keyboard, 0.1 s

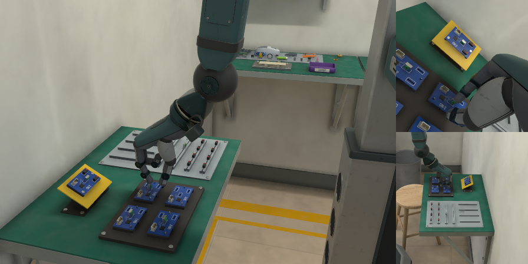R -83 386 634, 0 100 1, -95 0 32, 4, tips 15 33 124, 15 61 125, 7 43 74. Base. Camera 427, 0 41 91, 100 0 0

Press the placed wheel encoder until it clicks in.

> f2
